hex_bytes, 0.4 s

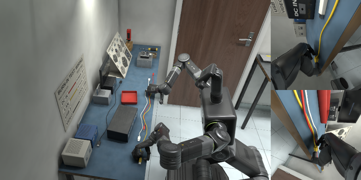R 162 1106 1384, 13 68 72, -98 0 17, 13, tips 17 27 106, 18 67 107, 6 43 75, -10 40 66, -22 39 60. L 52 1105 724, -11 68 -72, 99 0 -16, 17, tips 17 -24 106, 17 -70 108, 6 -43 74, -10 -40 66, -21 -39 59. Base. Camera 1112, 1 62 78, 100 -2 0

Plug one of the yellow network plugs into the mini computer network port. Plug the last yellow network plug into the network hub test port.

8037F1801800800800DD0800800800800800800800800800800800800800800800800800800800800800D18800800800800800800800800800800800800800800800800800800
